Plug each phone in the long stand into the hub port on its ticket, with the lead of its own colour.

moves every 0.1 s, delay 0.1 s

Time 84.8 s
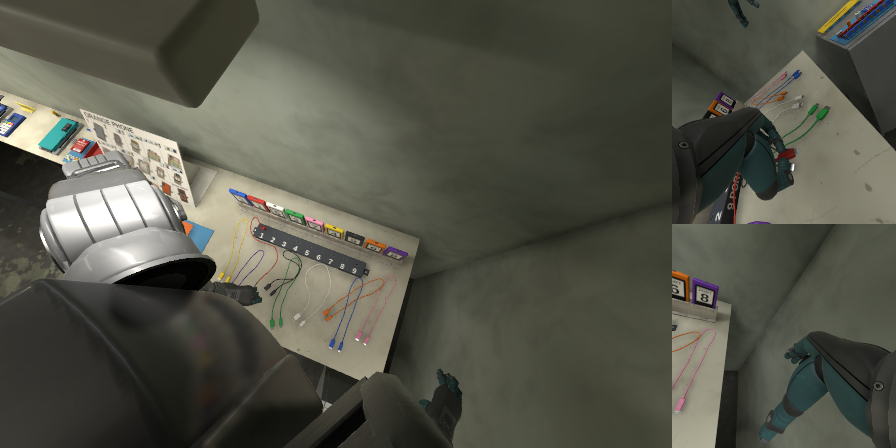C572 R557679197499600499581501559096t515488623i521606624m504606625r487607622e474618119 L423722256511598519402507517001t517465606i519443608m506456563r490457556e381607310

L498473524518502495500
L498475527518502495500
L498476529519502495500
L498478531519502495500
L498480534519502494500
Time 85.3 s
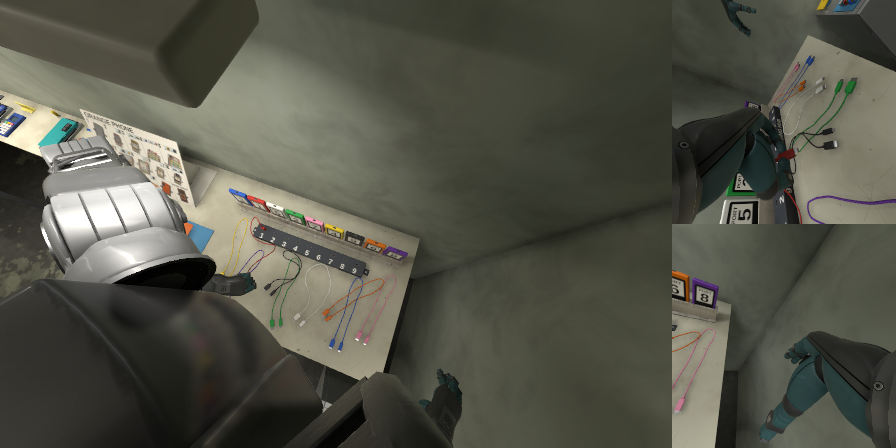C572 R557679197499600499581501559096t515488623i521606624m504606625r487607622e474618119 L422708272520585549403509523001t517465606i519443608m506456563r490457556e379600314

L498482536519502494500
L498483537519502495500
L499485538518502495500
L499487540518502495500
L500488540519501495500
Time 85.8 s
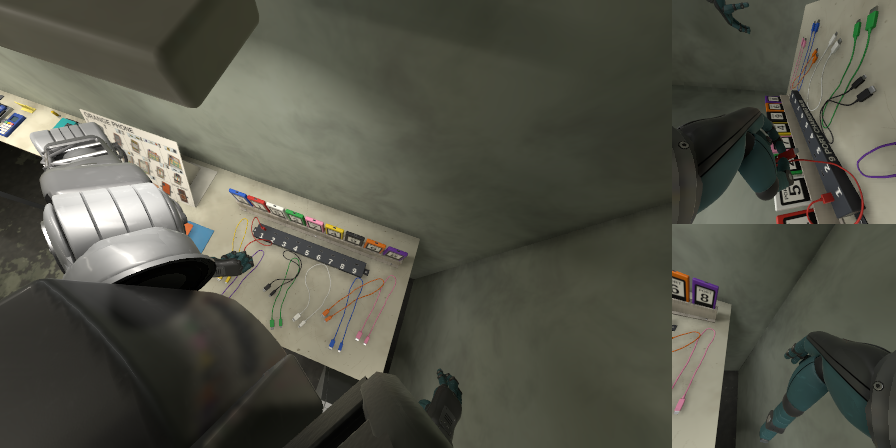C572 R557679197499600499581501559096t515488623i521606624m504606625r487607622e474618119 L422700292529563572405510530001t517465606i519443608m506456563r490457556e379596317

L500490541519501495500
L500492541519502495500
L500493542519502495500
L501495541518502495500
L502497540518502495500
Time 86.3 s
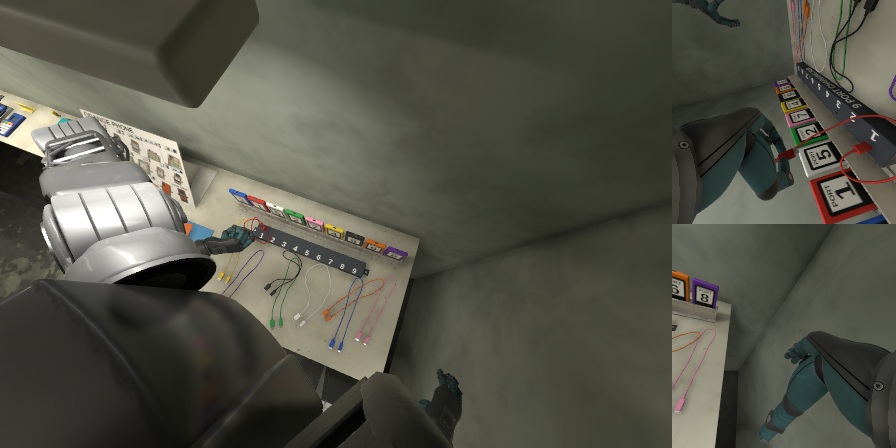C572 R557679197499600499581501559096t515488623i521606624m504606625r487607622e474618119 L422694314536533587407507536001t517465606i519443608m506456563r490457556e381596319

L503499540519501495500
L503500539518501496500
L504502542513501497500
L505503543507501498500
L505503535
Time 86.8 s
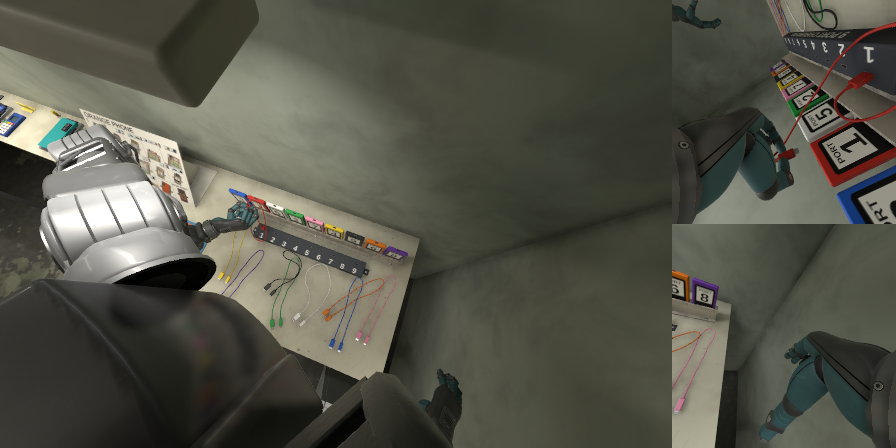C572 R557679197499600499581501559096t515488623i521606624m504606625r487607622e474618119 L424694336540507591408504540001t517465606i519443608m506456563r490457556e383601318

L504503523
L502502511
L501501505
L500500501500499500500
hold
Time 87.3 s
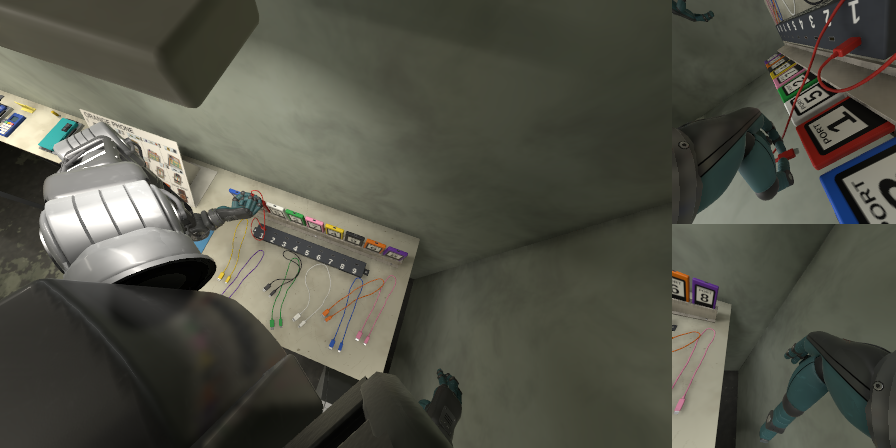C572 R557679197499600499581501559096t515488623i521606624m504606625r487607622e474618119 L425695342539507592408504539001t517465606i519443608m506456563r490457556e384601319

hold
L499502500497504498500
L498505501495507497500
L498506501496506497500
L499505500
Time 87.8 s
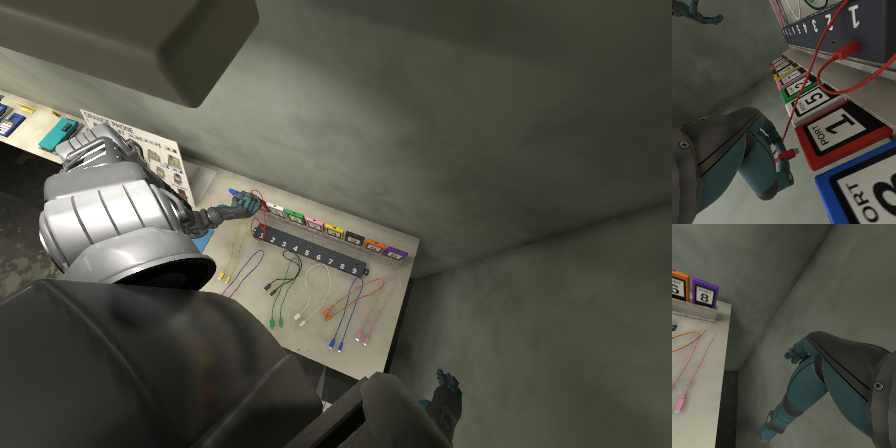C572 R557679197499600499581501559096t515488623i521606624m504606625r487607622e474618119 L425697343545510589411509545001t517465606i519443608m506456563r490457556e384602319

L500505498
L500505499
hold
Lt504485492m500499499r500499499
hold
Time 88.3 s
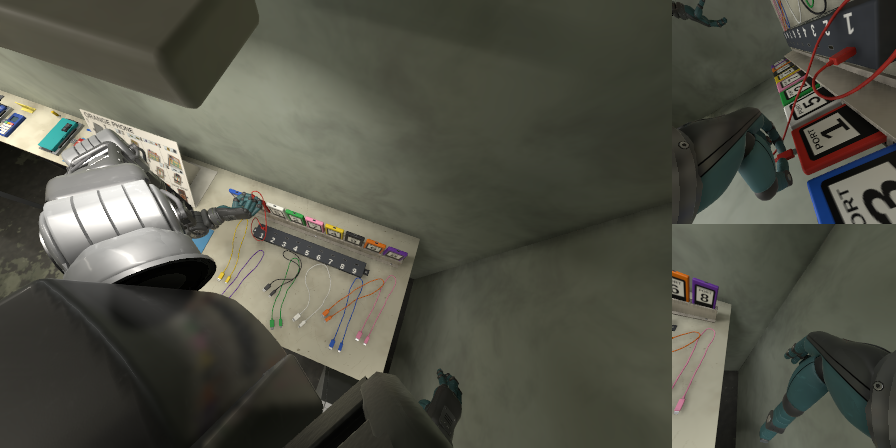C572 R557679197499600499581501559096t515488623i521606624m504606625r487607622e474618119 L425698342546510588411509545001t516465606i519443608m506456563r490457556e385604318

hold
L499502500499500500500t505484491i503517489
L498503500498500499500
L498504500498502498500i503517488
L498504499499504497500t504483490
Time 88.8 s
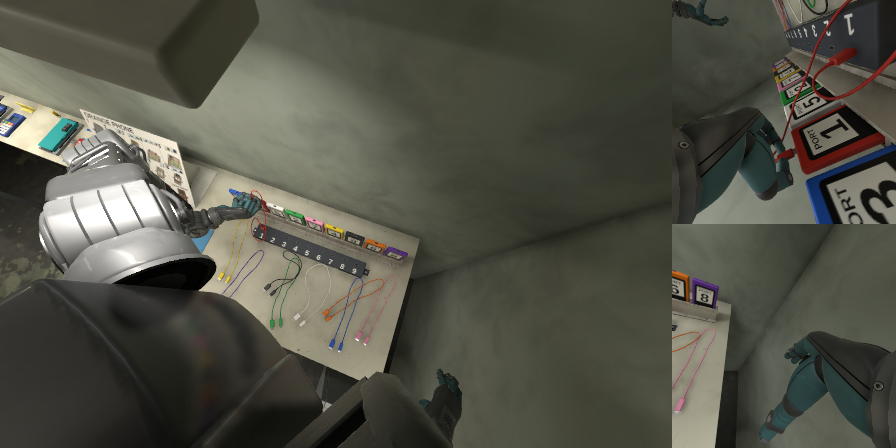C572 R557679197499600499581501559096t515488623i521606624m504606625r487607622e474618119 L425699342547511588412512546001t517465606i518443609m506455562r490456555e385605317

L499503499499505498500
L500502500496504500500
L501502502493501502500
L501502502491495504500
L501502501493489503500
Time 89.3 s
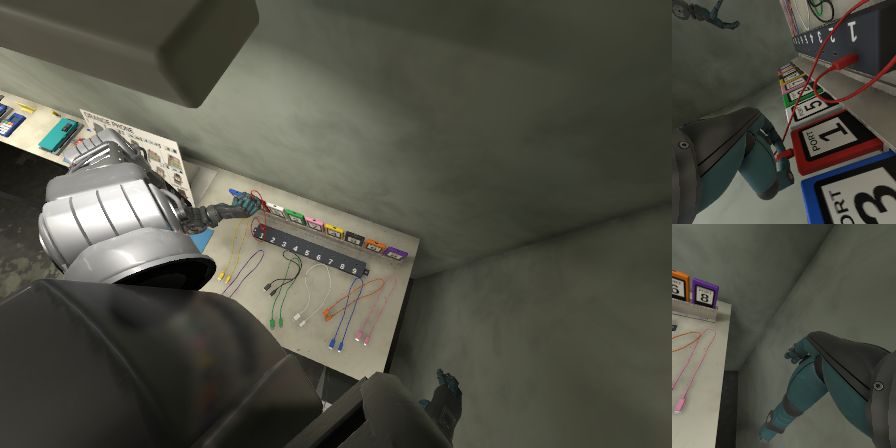C572 R557679197499600499581501559096t515488623i521606624m504606625r487607622e474618119 L425699343549518585413515547001t517465606i519443609m506455562r490456555e385603319

L500502499496485502500
L500503498501486500500
L499504497505489499500
L499503497508494498500
L499502497508501498500
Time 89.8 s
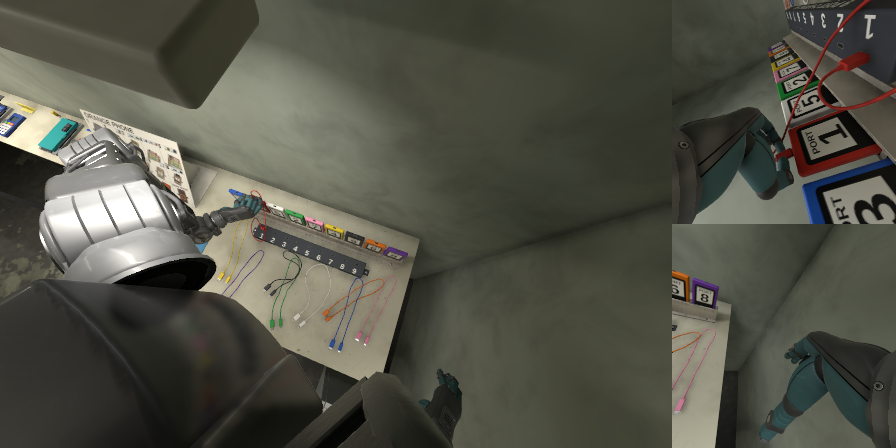C572 R557679197499600499581501559096t515488623i521606624m504606625r487607622e474618119 L425700342531516594405515529000t517464605i519444607m506455562r490456555e384605317

L499502499505507499500
L499502500499508501500
L499502500496506502500
L499503500
hold
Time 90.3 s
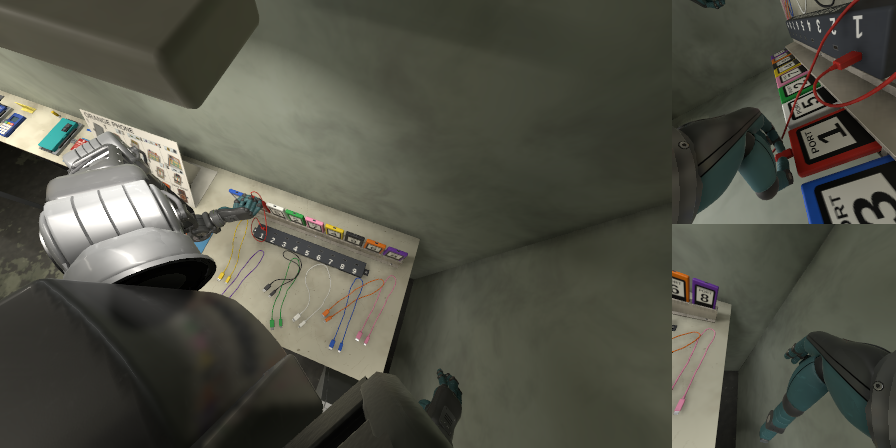C572 R557679197499600499581501559096t515488623i521606624m504606625r487607622e474618119 L425700343540515590409515538000t517464605i519443607m506455562r490456555e385605317

hold
hold
L499503499499500501500
L499503499497498502500
L499504499498499501500
L498504499502503499500
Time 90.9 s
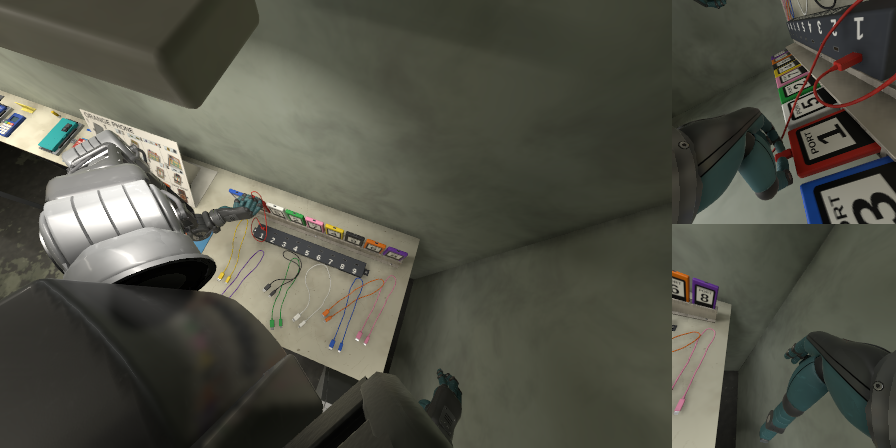C572 R557679197499600499581501559096t515488623i521606624m504606625r487607622e474618119 L425700343539518591408515536000t516464605i519443607m506455562r490456555e384604317

L498503498504505499500
L498503499502501500500
L499503499499498501500
hold
hold
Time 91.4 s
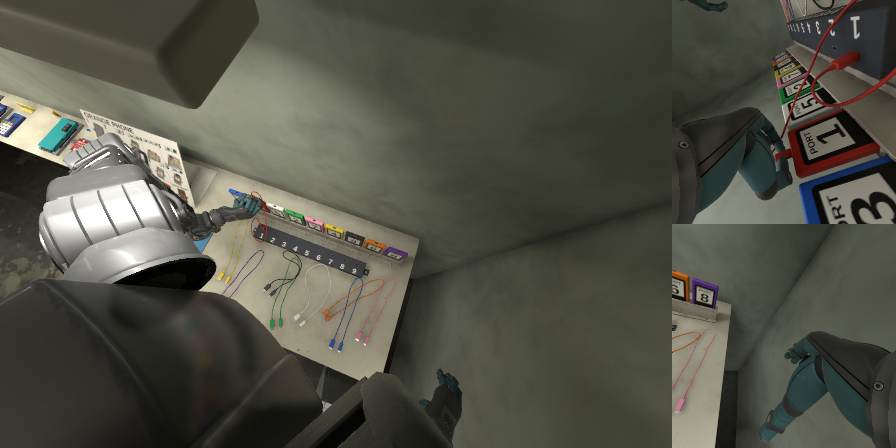C572 R557679197499600499581501559096t515488623i521606624m504606625r487607622e474618119 L425700342541515590409515538000t516464605i519443607m506455562r490456555e385605317

L500500500t504484491i504517490
L499500501t503489494i502512493m500501503r500501503
L499500502t502499499i500500498m500502507r500501505
Lt501506502i499492500m500500508r500503508
L499500500t501508503i498491500m500500509r500501506
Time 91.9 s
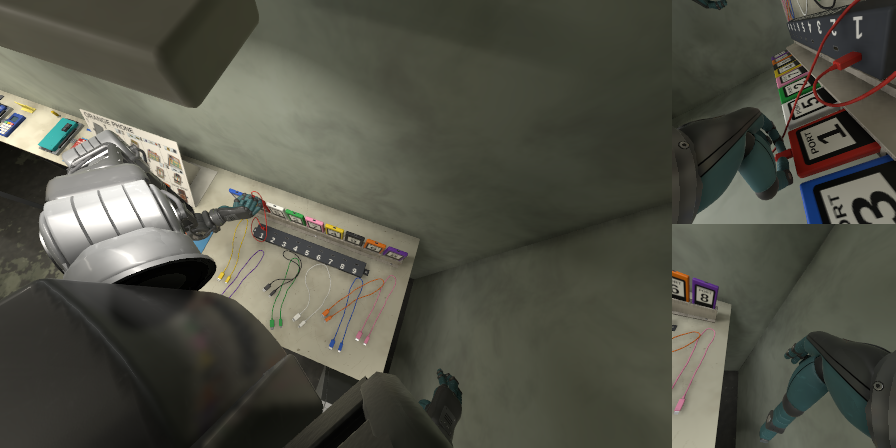C572 R557679197499600499581501559096t515488623i521606624m504606625r487607622e474618119 L425700343541516590409515538000t517465605i519442607m506456567r490458559e385604317

L499499499t501509503i498492500r500501505
L499498499t500503500r500501503
Li499500500
hold
hold
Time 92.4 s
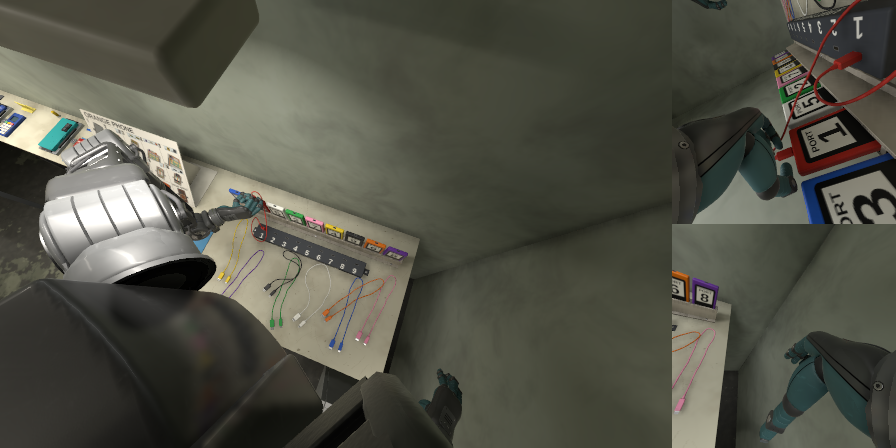C572 R557679197499600499581501559096t515488623i521606624m504606625r487607622e474618119 L424699343540515590409515538012t518472607i517434607m506456574r490460566e384604317

Li500501500
hold
L499500498
L497499494
L496498489500499501500
L495498485499498502500
L496498485496495504500
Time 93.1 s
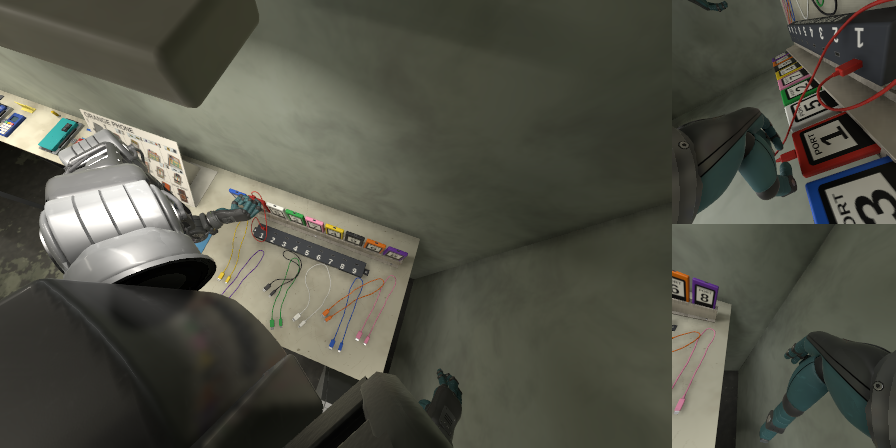C572 R557679197499600499581501559096t515488623i521606624m504606625r487607622e474618119 L423699339539516591408514537011t517472607i517435608m506456574r490460566e384603317

L498498488493491506500
L500497491490488508500
L501498491488488509500
L501498491488488509500
L501498490488488509500
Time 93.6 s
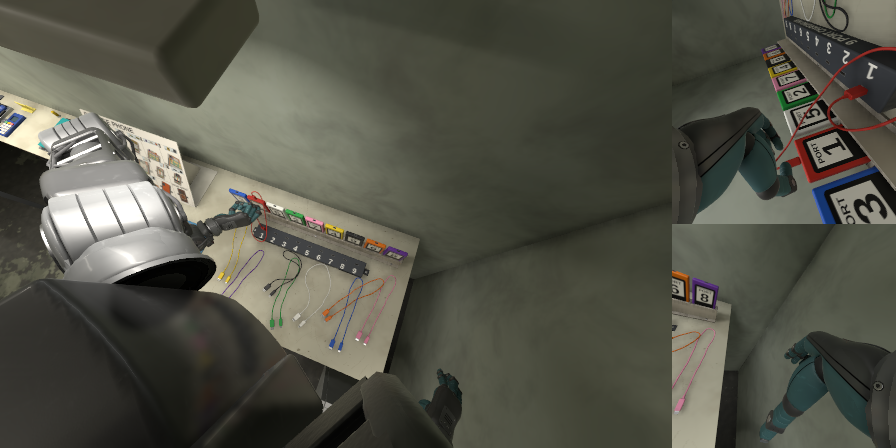C572 R557679197499600499581501559096t515488623i521606624m504606625r487607622e474618119 L421698333518536592402505517011t517472607i517435608m506456574r490460566e382594322

L502499489487488508500
L502499489486489508500
L502500488485489507500
L502500487485490507500
L503501485485490506500
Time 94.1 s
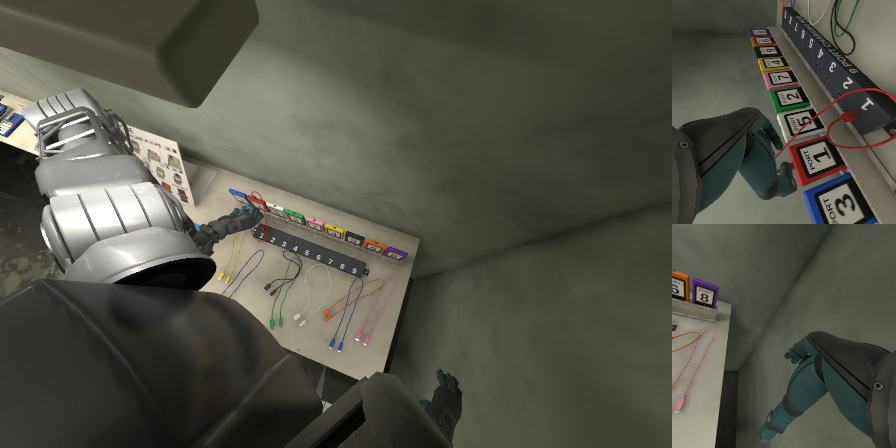C572 R557679197499600499581501559096t515488623i521606624m504606625r487607622e474618119 L421699327493559581400492497011t517472607i517435608m506456574r490460566e384586327

L504501485484491505500
L505502483483491504500
L506503481482493504500
L506505477481494503500
L507507474481496502500
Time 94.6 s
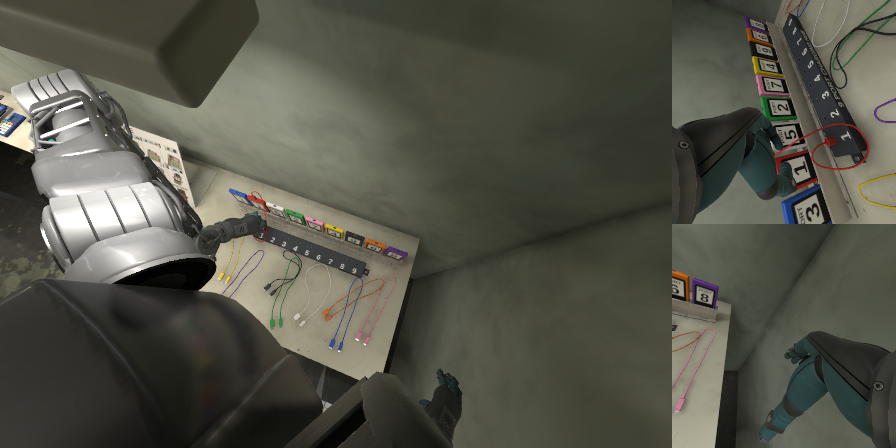C572 R557679197499600499581501559096t515488623i521606624m504606625r487607622e474618119 L423701316478579557402481488011t517472607i517435608m506456574r490460566e386581330

L509509472481498501500
L510510470481501499500
L511511469481504498500
L511513467482507498500
L512515468483509497500
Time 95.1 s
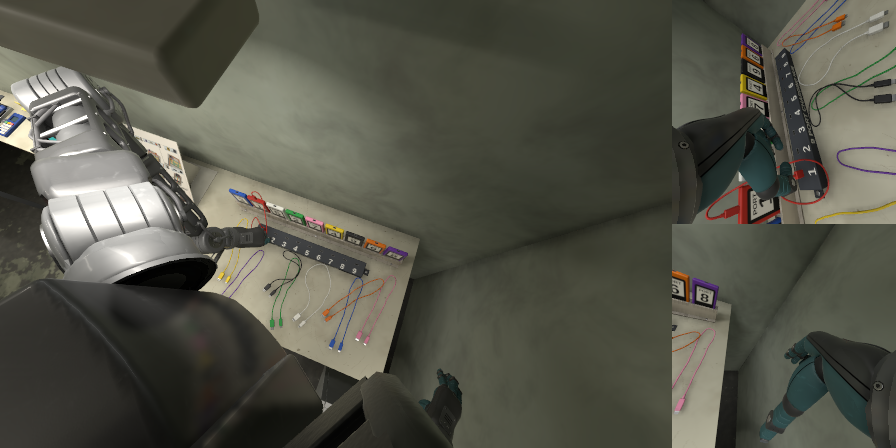C572 R557679197499600499581501559096t515488623i521606624m504606625r487607622e474618119 L428707299480593529402479498011t517472607i517435608m506456574r490460566e386581330

L512515468484512497500
L512515471486514497500
L512515473488515497500
L511515475489516497500
L510515477490517498500
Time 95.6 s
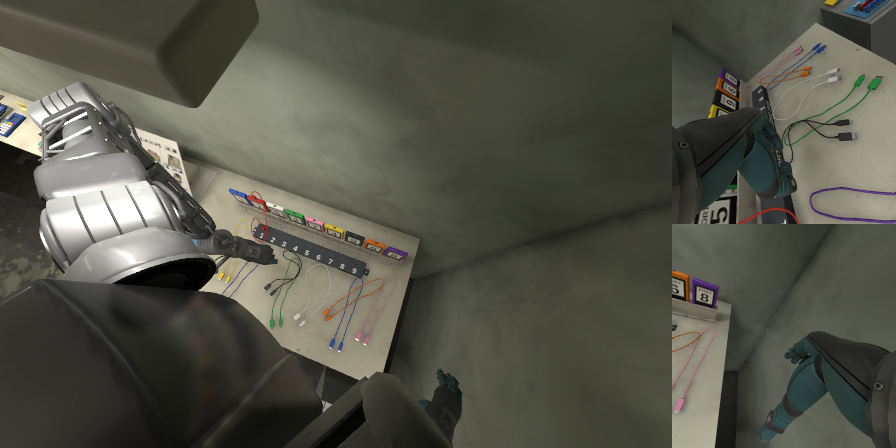C572 R557679197499600499581501559096t515488623i521606624m504606625r487607622e474618119 L435714284490599510404487526011t517472607i517435608m506456574r490460566e385589327

L509514479491517498500
L509513480493518498500
L508513482494519499500
L509513484494519499500
L509513486494518500500
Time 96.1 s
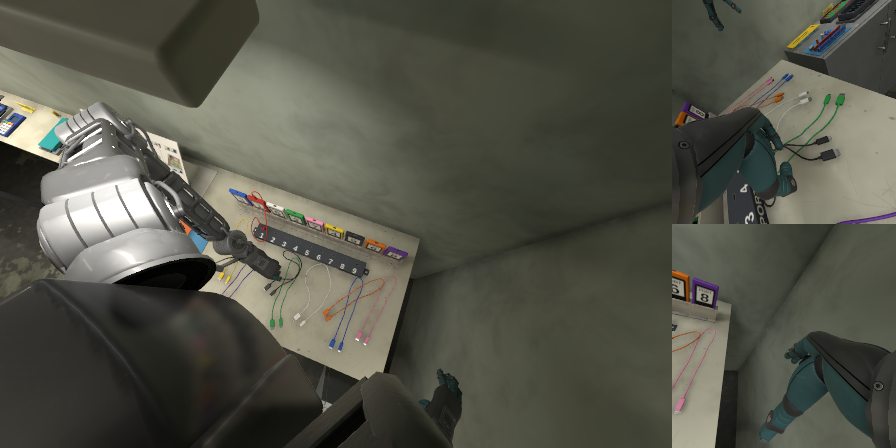C572 R557679197499600499581501559096t515488623i521606624m504606625r487607622e474618119 L439722273494600500418495557011t517472607i517435608m506456574r490460566e390598327

L507512487495518500500
L506511490497518500500
L504511490497518501500
L505511491498518501500
L505514492499517501500
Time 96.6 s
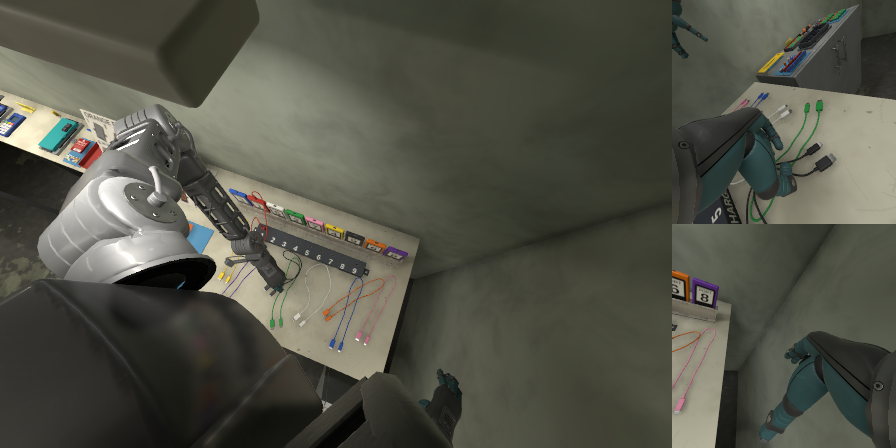C572 R557679197499600499581501559096t515488623i521606624m504606625r487607622e474618119 L442727267493600496441499580011t517472607i517435608m506456574r490460566e409605335

L504516492499514501500
L503518493
L502516495
L500510497
L501504499
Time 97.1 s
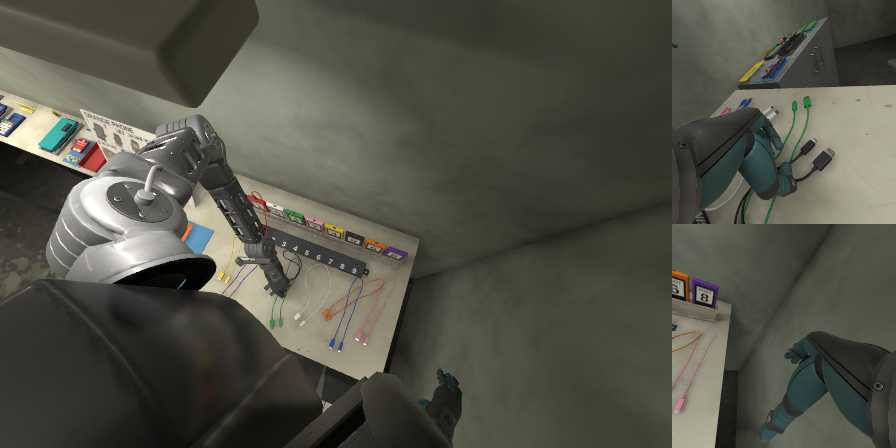C572 R557679197499600499581502559096t515488623i521606624m504606625r487607622e474618119 L443735264492600496451500587011t517472607i517435608m506456574r490460566e419612334

L500501500
hold
hold
hold
L496502496500501500500t500499499
L491505491500502500500t500497499i500503499m500500499r500500499
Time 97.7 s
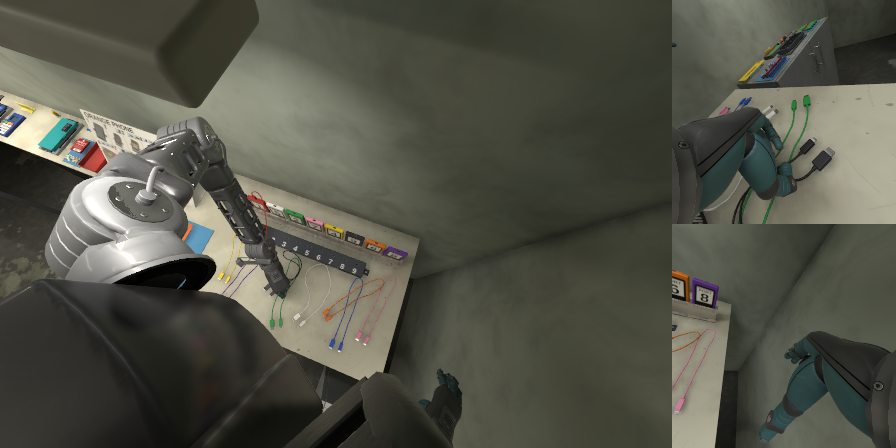C572 R557679197499600499581501559096t515488623i521606624m504606625r487607622e474618119 L443735264492600496451500587011t517472607i517435608m506456574r490460566e419612333

L488511487500503500500t500499500i500501500m500501500r501500500
L488517487500503500500t500497499i500503499m500500498r500499499
L492517491t500500501i500499500m500500501r500500501
L496512496t500499500i500502500m499500500r500499500
L499506500t500497499i500504499m500500498r500500498
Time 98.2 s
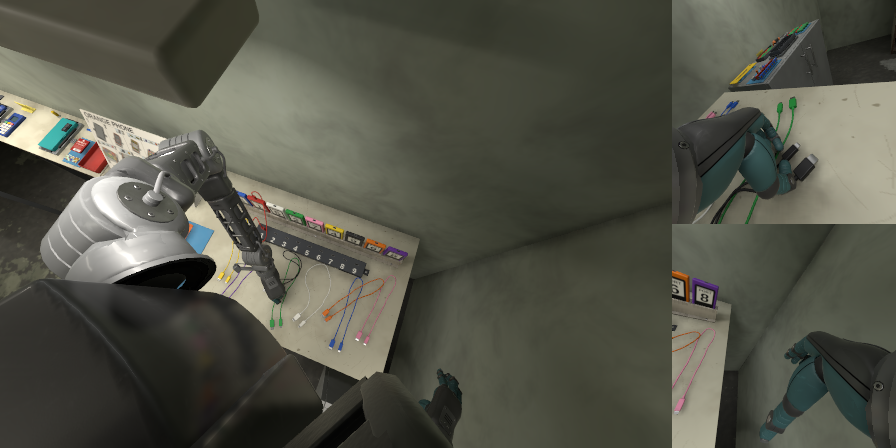C572 R557679197499600499581502559096t515488623i521606624m504606625r487607622e474618119 L438742259492600496455500589008t517469606i518436607m507456573r490460566e417618328

L500502499t501496498i501505498m500500498r500500497
L501501496t500498499i500503499m500500498r500500498
L501501493t500502501i500498501m500500501r500500501
L499500492t500505501i499495502m500500502r500500503
L497500494i499494502
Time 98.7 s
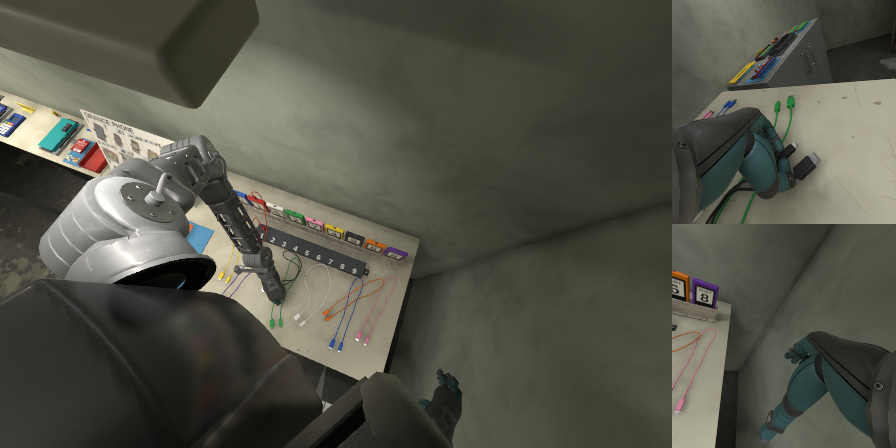C572 R557679197499600499581501559096t515488623i521606624m504606625r487607622e474618119 L439743257492600496455500589005t517468606i518440606m506457572r490459564e417619327

L497501497t500503501i499494502m500500502
Lt500502501
Lt500502501i499496502
Lt500496501i500502502
Li500503501
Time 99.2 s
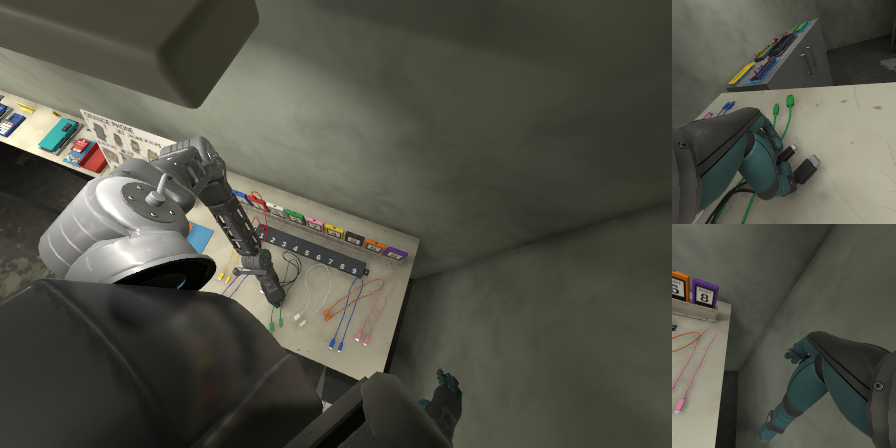C572 R557679197499600499581501559096t515488623i521606624m504606625r487607622e474618119 L438743256492600496455500589011t517472606i518435607m506457574r490460566e417619327

Lt500496500i500504501
Lt501497499i501505500
Li501505500
Lt500498500i500505500
Lt500503500i500505500
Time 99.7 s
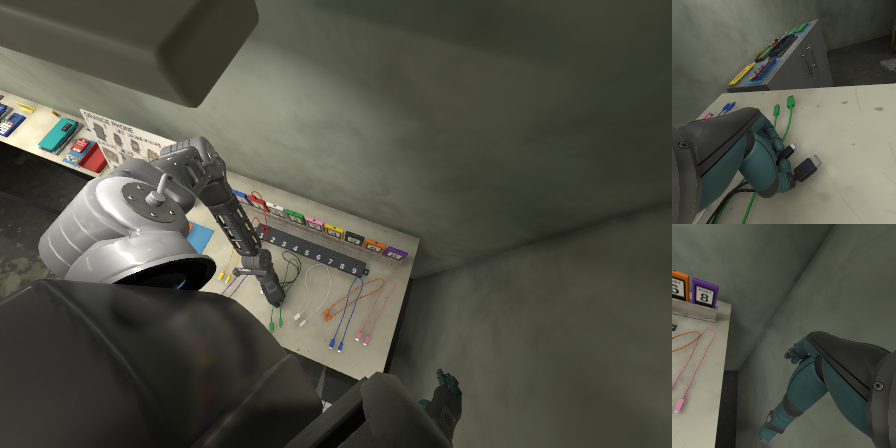C572 R557679197499600499581501559096t515488623i521606624m504606625r487607622e474618119 L438742256492600496455500589004t518467606i518440608m506457574r490460566e417619327

Li500502500
Lt500499499i500502499
Lt501494498i501504498m500500497r500500497
hold
Lt501495498i501505498m500500497r500500497
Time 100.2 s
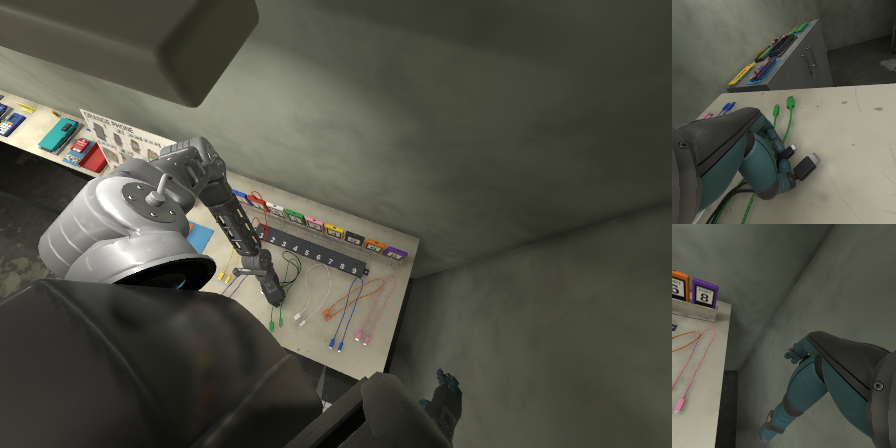C572 R557679197499600499581501559096t515488623i521606624m504606625r487607622e474618119 L438743256492600496455500589002t518467606i519442607m506457573r490459565e417619327

Lt500495498m500500497r500500497
Lm500500497
Lm500500497r500500497
Lm500500497r500500497
Li501505498m500500497
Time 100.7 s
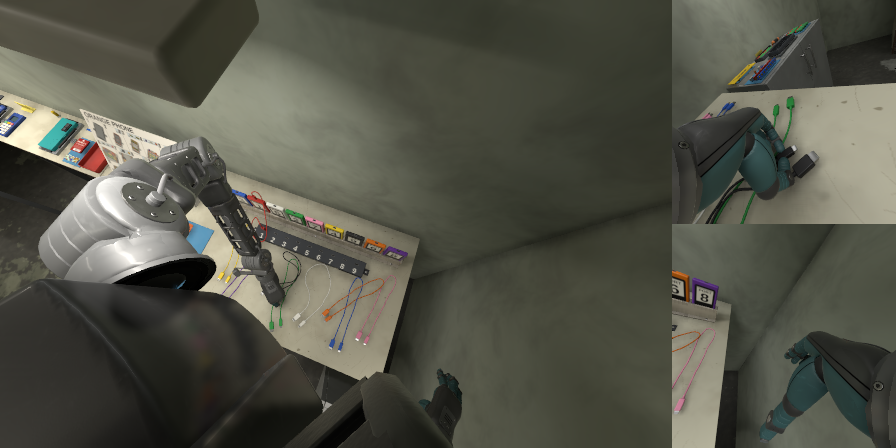C572 R557679197499600499581501559096t515488623i521606624m504606625r487607622e474618119 L438743256492600496455500589001t517466605i519442607m506457568r490459560e417619327

Lm500500497r500499497
hold
Lm500499498
Lm500499498r500499499
hold
hold
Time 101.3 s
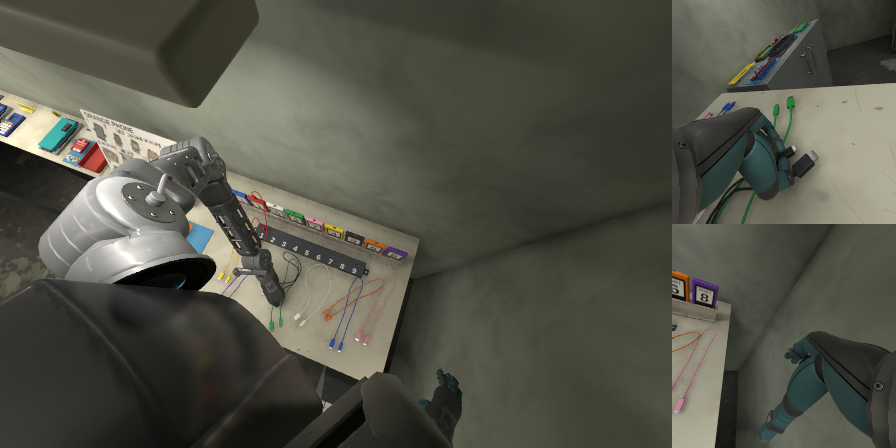C572 R557679197499600499581501559096t515488623i521606624m504606625r487607622e474618119 L438743256492600496454500589002t517465605i519442607m507456563r490458556e417619327

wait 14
L499495502t501494498i501507498r500499500
L499489502t502489495i502511495m500500501r500500501
L501480502503499498500t502485492i503514492
L504472501506498495500i502514491m500499500r499500500
L507468502510496492500t502484492i502515491r500499499e478480507
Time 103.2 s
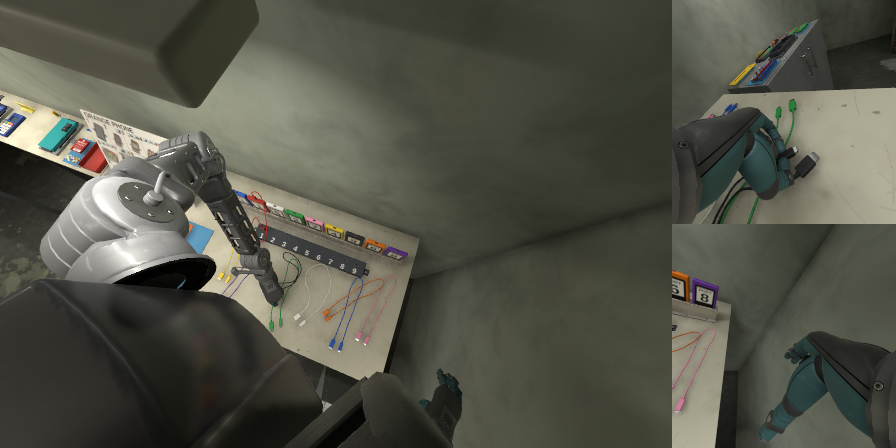C572 R557679197499600499581501559096t515488623i521606624m504606625r487607622e474618119 L439737257494600499454498589001t517466606i518443608m506456564r490458557e415614331

L510467504513495490500
L513468505515494489500
L518469507515494488500
L521471508515494488500
L523473509515495488500
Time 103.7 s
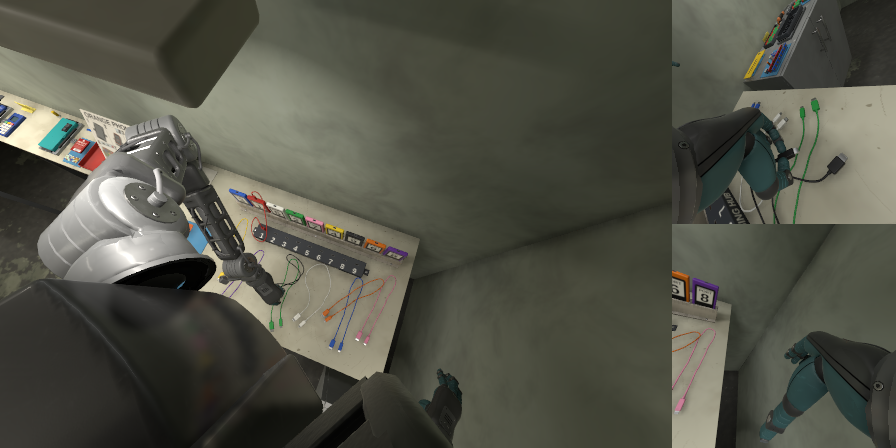C572 R557679197499600499581501559096t515488623i521606624m504606625r487607622e474618119 L446720260511597522444488582001t516465606i520443608m506455563r490457556e404607331

L526475511515495488500
L528477512514495488500
L530478513514494488500
L532480514515494488500
L534482516515494488500e508512496
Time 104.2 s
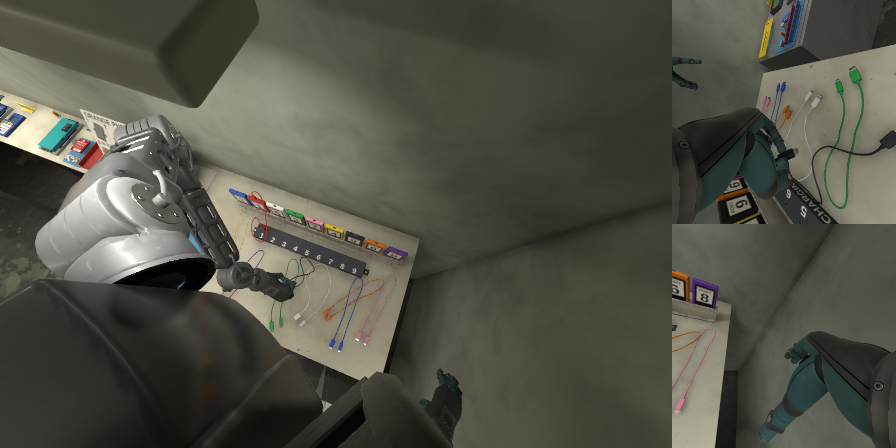C572 R557679197499600499581501559096t515488623i521606624m504606625r487607622e474618119 L461707267527584548432481571001t516465606i520443608m506455563r490457556e403608329

L534483516515495488500
L535484518515495488500
L535487519515494488500
L536489520515494488500
L537490520515494489500
